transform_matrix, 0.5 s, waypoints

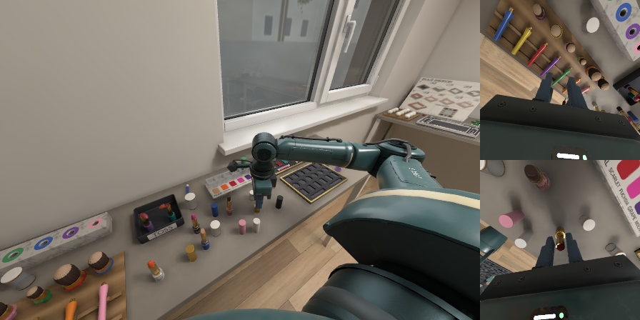R 369 -292 52, 1 0 -100, 85 -52 1, 23. L 385 302 162, 1 0 -100, 51 -86 1, 30. Base. Camera 103 -48 469, 69 -45 -57, -54 -84 0
right matrix: 0.521 0.854 0.011 0.369 0.854 -0.521 0.001 -0.292 0.007 0.009 -1.000 0.052; gripper: 0.023
left matrix: 0.860 0.511 0.013 0.385 0.511 -0.860 -0.003 0.302 0.009 0.010 -1.000 0.162; gripper: 0.030
base: 0.000 0.000 0.000

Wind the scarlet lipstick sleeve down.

right matrix: -0.338 0.941 0.011 0.369 0.941 0.338 0.001 -0.292 -0.002 0.011 -1.000 0.052
